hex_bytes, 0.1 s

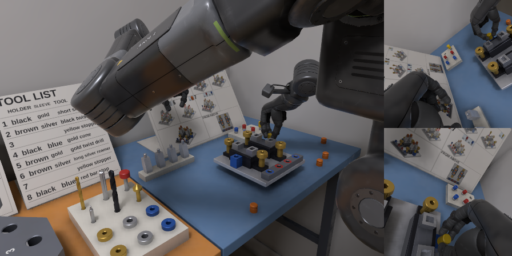R 227 335 791, -2 100 3, -34 -3 94, 8, tips 15 35 124, 24 58 125, 6 58 125, -10 42 56, -22 42 51. L -59 224 785, 0 100 0, -73 0 -68, 21, tips 15 -22 124, 15 -72 125, 6 -43 74, -10 -40 66, -21 -39 59. Base. Camera 425, -2 36 93, 100 4 0

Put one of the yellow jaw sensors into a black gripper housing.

800800800800800800FFF7F279182680C83180D805833812800800800800800800800800800800800800C90800800800800800800800800800800800800800800800800800800
